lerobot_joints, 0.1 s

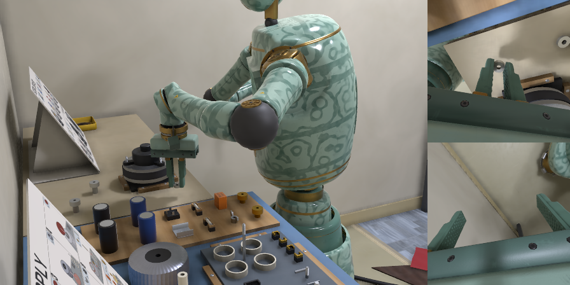R joints 57 22 123 126 83 131 -22, 34 -523 752, -2 -1 -100, 0 100 -1, 110. L joints 77 74 -72 133 116 -109 -5, 380 306 861, 0 0 -100, 99 -14 0, 16. Torso joints 237. Base. Camera 267 1376 1328, 1 -95 -32, -100 0 -3
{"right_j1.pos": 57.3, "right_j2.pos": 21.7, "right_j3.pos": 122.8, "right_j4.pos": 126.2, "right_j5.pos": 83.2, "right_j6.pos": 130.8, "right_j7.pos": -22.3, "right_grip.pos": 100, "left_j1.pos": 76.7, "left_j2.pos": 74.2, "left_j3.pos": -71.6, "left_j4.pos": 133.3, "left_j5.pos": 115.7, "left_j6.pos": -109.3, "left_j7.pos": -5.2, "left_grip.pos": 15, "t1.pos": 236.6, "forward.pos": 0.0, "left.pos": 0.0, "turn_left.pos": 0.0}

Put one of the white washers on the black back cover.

{"right_j1.pos": 57.3, "right_j2.pos": 21.6, "right_j3.pos": 122.7, "right_j4.pos": 126.2, "right_j5.pos": 83.2, "right_j6.pos": 130.8, "right_j7.pos": -22.2, "right_grip.pos": 100, "left_j1.pos": 85.4, "left_j2.pos": 71.4, "left_j3.pos": -70.5, "left_j4.pos": 132.9, "left_j5.pos": 128.5, "left_j6.pos": -118.4, "left_j7.pos": 2.2, "left_grip.pos": 0, "t1.pos": 236.6, "forward.pos": -0.2, "left.pos": 0.1, "turn_left.pos": 0.0}
